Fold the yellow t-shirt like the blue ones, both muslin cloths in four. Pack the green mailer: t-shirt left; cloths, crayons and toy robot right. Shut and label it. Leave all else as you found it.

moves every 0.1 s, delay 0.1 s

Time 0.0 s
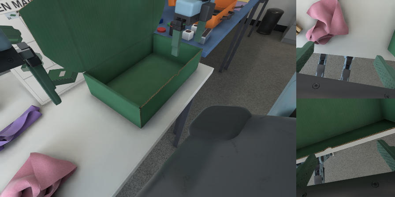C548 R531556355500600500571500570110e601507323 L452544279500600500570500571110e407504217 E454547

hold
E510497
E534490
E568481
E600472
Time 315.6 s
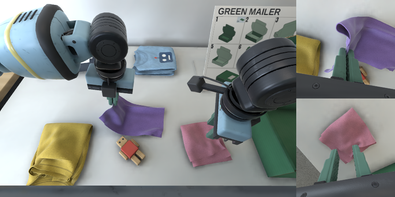C555 R543588288500600508530492595026e619518274 L475593313483599500599517497002e409541296 E500554

R533487502502496500500e529505466 L529500498500503506500e539484510
R533487502502496499500 L531503498499503506500e544486508
R532488502502497499500 L532509498499503507500e545496506
R530488502502497499500 L532513497500503507500
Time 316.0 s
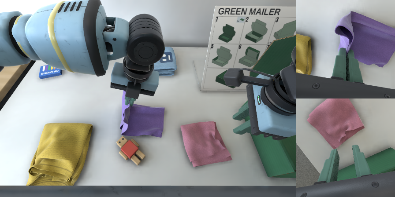C555 R560581289499599511523489597026e634521255 L490593312473596500596527492002e430534301 E500554

R527489502502497499500 L530519496500503506500
R523491502502497499500 L527521497499503505500
R514494501 L521522497499503504500
L516521498500502503500
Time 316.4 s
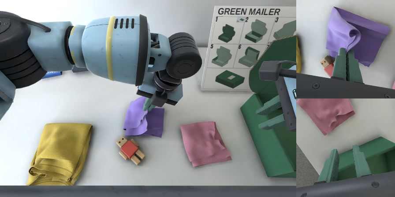C555 R570577290500599514519486597026e639525246 L501601310465594500593534488002e443538301 E500554

L510518499500501503500
L507514499499501502500
L504508499
hold
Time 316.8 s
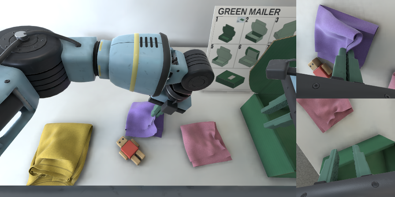C555 R571577290500599514519486597026e639525245 L506608309461592500591538485002e452543299 E500554

R500500500
hold
hold
L501502500500500501500
L502504500
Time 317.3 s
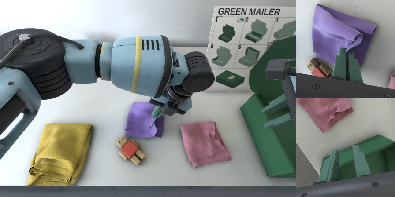C555 R571577290500599514519486597026e639525245 L507609309461592500591538485002e453544299 E500554

L503506499500500501500
L504508499500500501500
L505509499500500501500
L505508499500501501500
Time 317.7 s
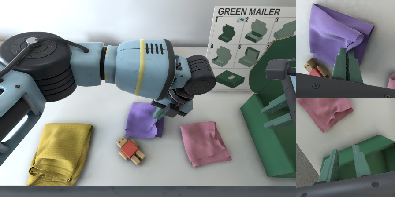C555 R571577290500599514519486597026e639525245 L508612309460592500591540485002e455546299 E500554

L504506499
L503505500
hold
hold
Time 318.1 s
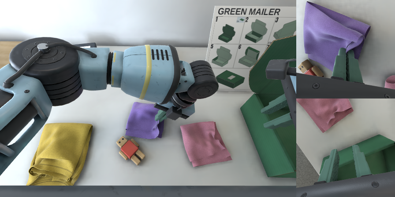C555 R571577290500599514519486597026e639525245 L509614309459591501590541485002e457547298 E500554

hold
hold
L501500500500499500510
L501500500500499500513e502497500
L501501499500500500500
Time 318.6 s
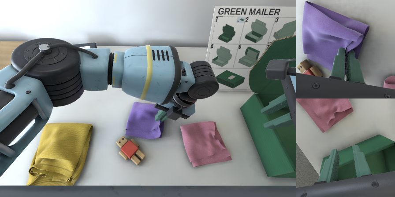C555 R571577290500599514519486597026e639525245 L510615309459591500590540485015e457547298 E500554

L501500499500500500505
L501500499
L501500500
hold
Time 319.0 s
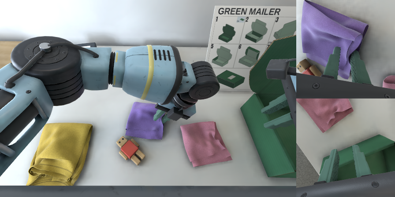C555 R571576290500599514519486597026e639525245 L510615308459591500590540485020e458547298 E500554

hold
hold
L503500500500500497500
L506500499500500494500
L509500498500500492500
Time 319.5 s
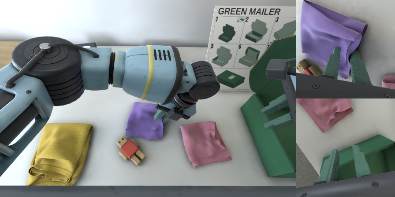C555 R571576290500599514519486597026e639525245 L511615308461592500591539485020e458547298 E500554

L511500498500500490500
L514499498501500488500
L517499498501501487500
L516498498500500486500
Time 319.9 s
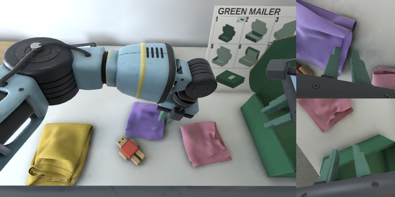C555 R571576290500599514519486597026e639525245 L517614307477597501596523485020e453548299 E500554

L512496499500500487500
L508487499500500490500
L505479499500501493500e489489502
L501477500500503495500e491487502
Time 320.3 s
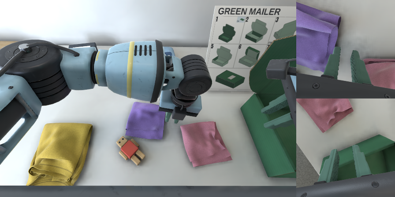C555 R571576290500599514519486597026e639525245 L522610307494600501599506485020e447547300 E500554

L497479500499506497503e491489502
L493480500499508499500
L489480501500509499500
L486480501500509499500
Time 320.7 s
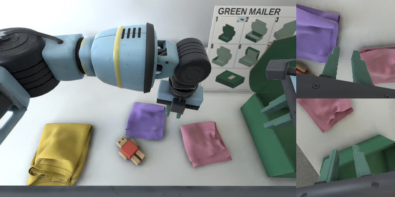C555 R571577290500599514519486597026e639525245 L520602307498600500597502477023e444543300 E500554

L483482502500509499500
L482484502500509499500
L482486501500509499503
L483489500500509500500
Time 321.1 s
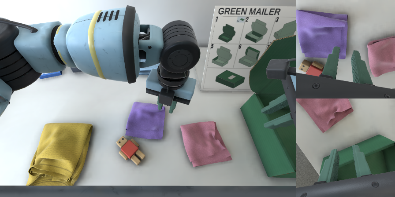C555 R571576290500599514519486597026e639525245 L513594308500600501593501464023e436539301 E500554

L483492500500508500500
L483493501500508500500
L483494500500508501500
L482495500500509501500e483492497
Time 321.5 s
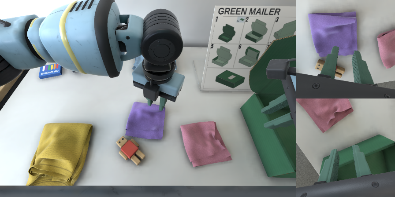C555 R571576290500599514519486597026e639525245 L505590308500600501587500451026e427537300 E500554

L481495500501509500503e483495497
L481495500501508500500e482498497
L480496500500508501500e481497496
L480494501501508501500
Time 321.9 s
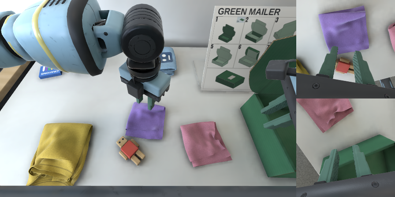C555 R571576289500599514519486597026e639525245 L498588308500600502581501441029e420536299 E500554

L480496500501508500500
L479497499500508500500
L478496500500508500503
L478496500501509501500
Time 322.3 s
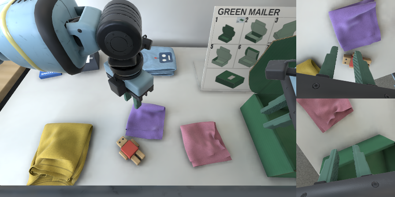C555 R571577290500599514519486597026e639525245 L489586308500600503573502432029e412535297 E500554

L478497500501509501500
L477498500501508500500
L476498500500508500500
L476498500500508501500
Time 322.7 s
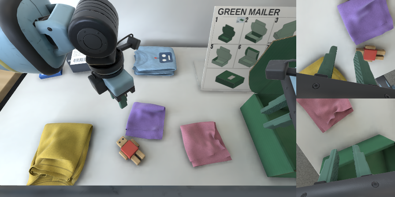C555 R571577290500599514519486597026e639525245 L479585308500600505563503423032e402535294 E500554

L476499500501508501503
L478500499501507500500
L481500499500506500500
L486499500500505501500
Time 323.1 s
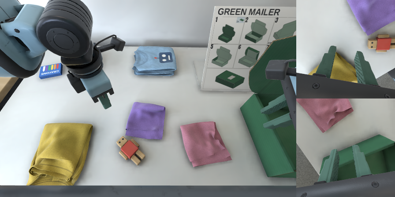C555 R571577290500599514519486597026e639525245 L469584308500600505554504416035e393536289 E500554

L490499500500503501500e491495494
L494500500500502500500e495495496
Le497499498
hold
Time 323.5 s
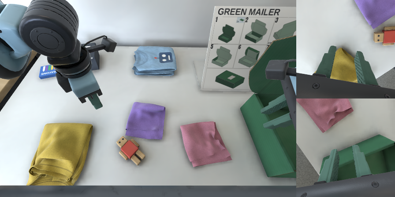C555 R571577290500599514519486597026e639525245 L464584308500600505549504413035e389535286 E500554

hold
hold
B499502500
B498507500
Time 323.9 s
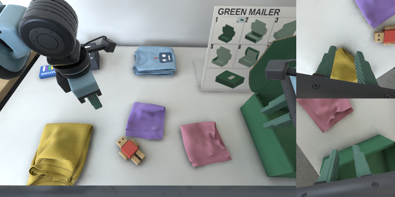C555 R571577290500599514519486597026e639525245 L464584308500600505549504413035e389535286 E500554

B496512500
B494517500
B493522501
B492526501
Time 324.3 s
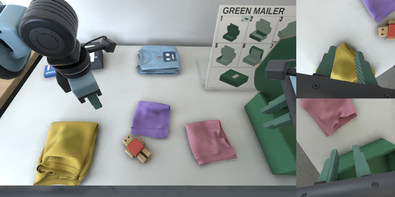C555 R571577290500599514519486597026e639525245 L464584308500600505549505413035e388535286 E500554

B491529500
B489532500
B488534500
B488536501
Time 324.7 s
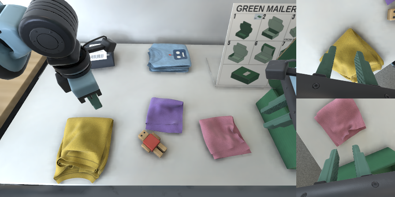C555 R571577290500599514519486597026e641525246 L464584308500600505549504413035e390535286 E500554

B489536501
B489537501
B488536500
B488535500
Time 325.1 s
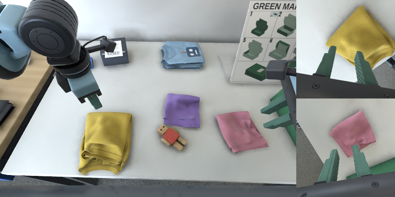C555 R571577290500599514519486597026e641525246 L464584308500600505549504413035e391535286 E500554

B489533500
B490531501
B491527501
B492523500
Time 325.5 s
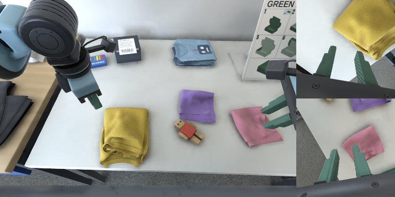C555 R571577290500599514519486597026e640525245 L464584308500600505549504413035e389535286 E500554

B494519500
B495515500
B497510500
B499505500
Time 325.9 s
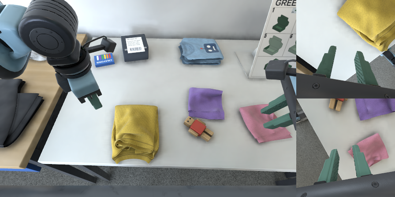C555 R571577290500599514519486597026e640525245 L464584308500600505549504413035e389535286 E500554

hold
hold
hold
hold
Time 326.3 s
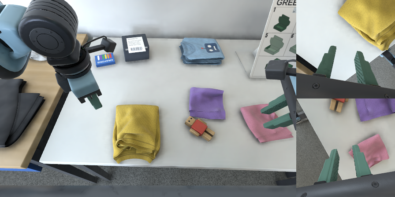C555 R571577290500599514519486597026e639525245 L464584308500600505549504413035e388535286 E500554

R499500500
R494503502499500500500 L501502501500501499500
R488505505498499501503 L503504502499503499500
R482508508498498502500 L504506504498504499500
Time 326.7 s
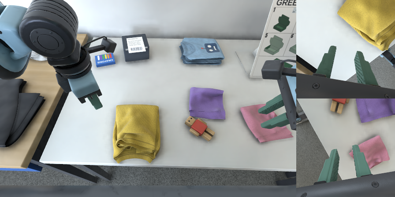C555 R568578291499599513518488598027e638524249 L464585309501600505547504412035e389536286 E500554

R478509510498498502500 L506508505498505498500
R473512512497498502500 L507509505498507497500
R469513513496497503500 L507510505498508497503
R467514514495497503500e476494533 L508511506498507497500
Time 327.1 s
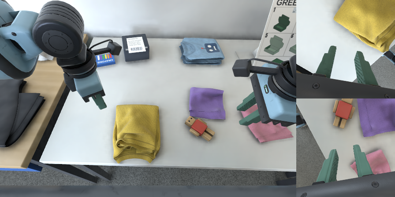C555 R559582295496600509516492598029e633523258 L467588311504600502540500408035e390538287 E500554

R467514514496497503504 L508511506498507497500
R467514514496497503500 L508510506498508497500
R466514514496497503500 L508511506498508496500
R466514515496497503500 L508511506498508496500
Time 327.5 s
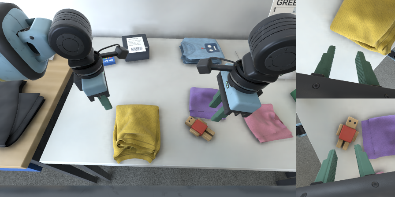C555 R542589302491600501511500599033e619523275 L471594313510599497527494404038e392542288 E500554

R466514515496497503504 L508511506497508497500
R467515515496497503500e472507523 L508510506497508497500
R467515514497497503500e471507521 L508510506498508497503
R466514514497497503500e471510520 L508511506498508497500
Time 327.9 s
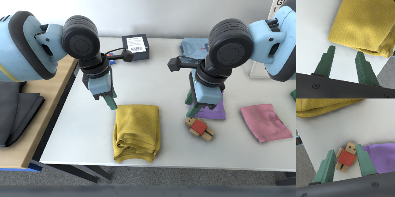C555 R527595309487599494506507600037e606526286 L474598316514599491515489402041e395546290 E500554

R467514514496498503503e470514518 L507511506498507497500
R467513515496498503500e471514516 L508510506498507497500
R468514514496497503500e471514514 L508511505498507497500
R472512513497497503500e474512511 L506509504498507497500
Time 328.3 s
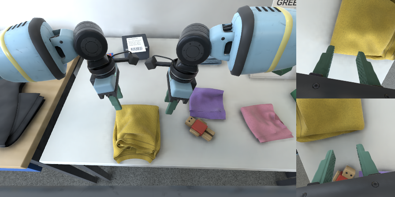C555 R515601314484598488502513599040e596530292 L477602318516598486505486401041e398548291 E500554

R476510511498498502500 L505507504498506497500
R481509508498499502500 L504506503499504498500
R486506506499499501503 L503504503499503499500
R492503504 L502502502
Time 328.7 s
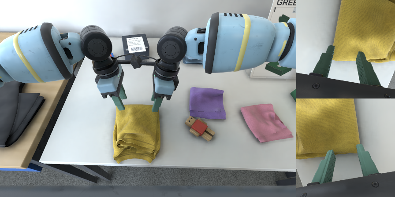C555 R504606319481597483499517599042e584536297 L480606320518597482496483402041e401551292 E500554

R497500501500500501500
hold
R501500500500500500500
hold
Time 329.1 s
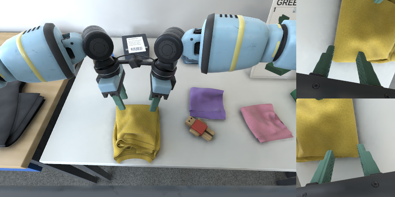C555 R504606319481597483498517599043e583537297 L480606320518597482495483402041e402551292 E500554

hold
hold
R500502502 L501502501
R500505503 L501505502
R500508504 L500509503
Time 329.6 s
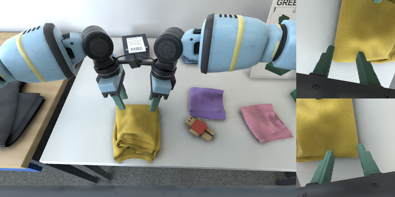C555 R504606320481597483498517599043e583537297 L480606320518597482495483402041e402552293 E500554

R501510504 L500511503
R501512503 L500512502
R500513502 L501512501501500499500
R500512500 L501512501
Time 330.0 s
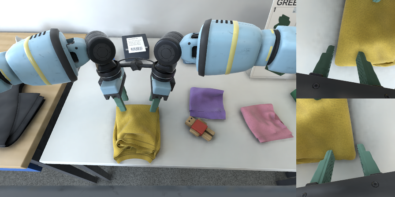C555 R504610321481597483498517598043e582540297 L480610321518597482495482402041e403554292 E500554

R500511499 L500511500
R500509499e499502500 L500509499e501500500
R500507500e499500500 L500507499
R500504500
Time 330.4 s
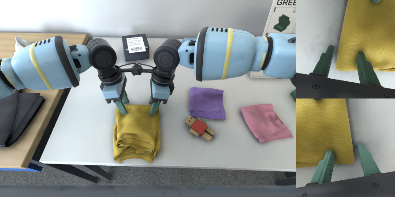C555 R504615321481597483498517598043e582542297 L480615321519597483495483402041e403556292 E500554

hold
hold
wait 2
R500501500 L500501500
R499502500 L500503500
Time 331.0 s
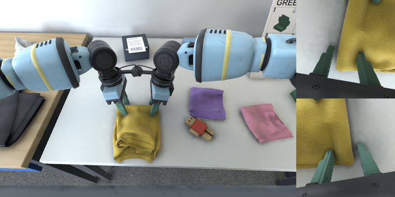C555 R504616321481597483498517599043e582542297 L480616321519597483495483402041e403556292 E500554

R499503499
R499503499 L501503499
R500503499
R500503500500500500493 L500502500500500500493
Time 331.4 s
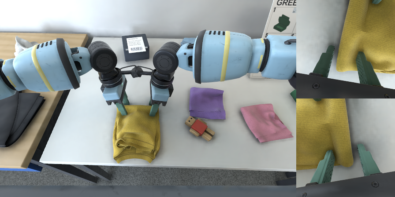C555 R504617321481597483498517599043e581543297 L480617321519597483495483402041e403556292 E500554

R500503499 L500501499
R500502498500500500493 L500501498500500500488
R500502497 L500500498
R500501498500500500492 L500501498500500500493
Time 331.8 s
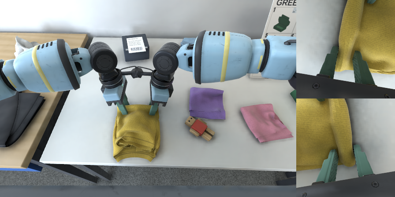C555 R504617320481597483498517599029e581543297 L480617321519597483495483402027e402556292 E500554

R500502497 L500502498
R500502498500500500492 L499502498500500500493
R500502497 L500502498
R500503497500500500494 L500503497500500501494
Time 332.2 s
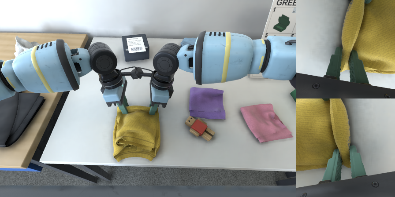C555 R503617319481597483498517599015e582543297 L480617320519597483495483402014e402557292 E500554

R500502498 L500502497
R501502498500500500495 L499502497500500500495
R501503497500500500495 L499502497500500500495
R500503497
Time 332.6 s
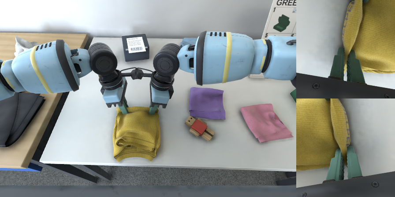C555 R504617319481597483498517599008e582543297 L480617319519597483495484401007e402556292 E500554

L500503498
hold
hold
hold
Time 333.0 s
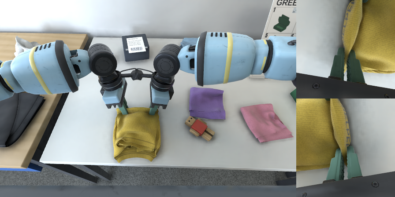C555 R503617318481597483498517599008e583543297 L480617318519597483495484401007e402556292 E500554

R501498499 L500497499
R501492498 L500492499
R500486498501500500500 L500485499
R500480499502500500500 L500480499501500500500
R501476498502500500500 L500476498502500500500
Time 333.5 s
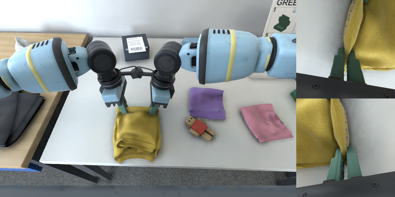C555 R504613317481597484498516599007e583541297 L480613318519597483495484401007e401555292 E500554

R501473497502501499500 L501473497502499500500
R501472497504501499500e506478497 L501471497503499500500
R501471496505500500500e507476496 L501471496504499500500
R502472494504500500500 L502471495505499500500
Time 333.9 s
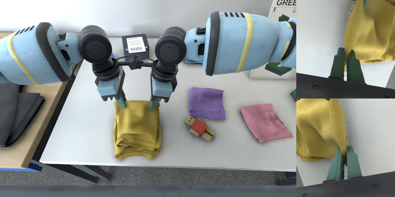C555 R504602316481598488499512599007e586533296 L481602317519597487496487401007e400550292 E500554

R503472494504501500500 L503472495505499500500
R503472494505501500500 L503472495505499500500e498482500
R503471495505501500500 L503471495505499500500
R503471497505501500500 L503471497505499500500
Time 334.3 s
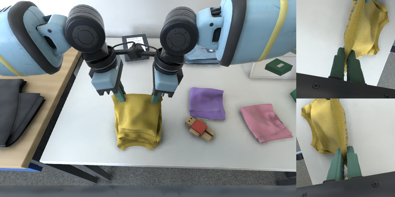C555 R505588314481598497500503600007e590523293 L482588314519598496498496400006e398541292 E500554

R503471498505501500500 L503471498505499500500
R504471499506501500500e506480492 L504471499506499500500
R505471500506501500500e506479491 L504471500506499500500
R504471500506501500500 L505471500506499500500
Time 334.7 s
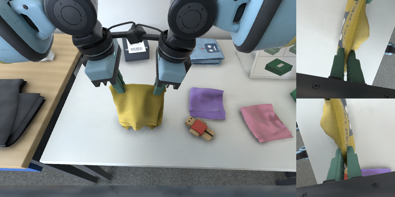C555 R506577313481598504502496600007e592517291 L483577313519598503499504400006e398536292 E500554

R504471500506502500500 L505470500506499500500e505479500
R505471500507502500500 L505471501507499500500
R505471501507501500500 L505471502507499500500
R505471502507501499500 L505471502507499500500
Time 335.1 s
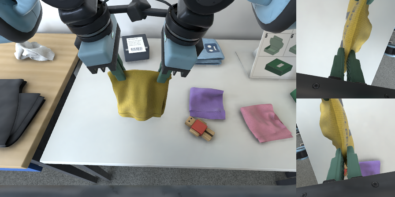C555 R508564313481597515505486599007e594509287 L485564314519597513501513401006e400528292 E500554

R505471503507501499500 L505470503507498500500
R505471503507501500500 L505471503507498500500
R506472504507502500500e505485489 L505472504507499500500
R505475504506502500500e503485489 L505475504507499500500e506482498
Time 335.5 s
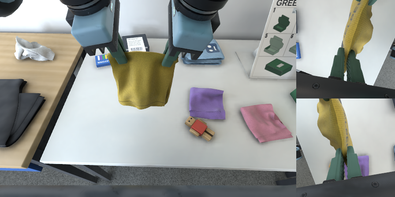C555 R511550314482595526506475597007e597502282 L488550315519595525503525403006e404519291 E500554

R504479503505501500500 L504479503506499500500
R503483503505500500500 L503483503504499500500
R502487503504500500500e502500499 L503488503503499500500
L502494501
